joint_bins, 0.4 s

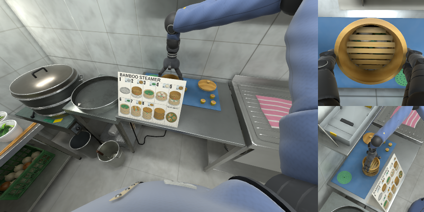R joints 116 26 -119 97 -70 20 89, 807 -127 140, 0 0 -100, 34 94 0, 151, tips 0 -90 177, 15 84 179, -15 84 179. Torso joints 666. Base. Camera 136 -9 619, 66 -3 -75, -5 -100 0

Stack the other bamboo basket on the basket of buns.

127 128 128 128 128 127 128 228 128 128 128 128 128 128 128 128 128 128 128 128 128
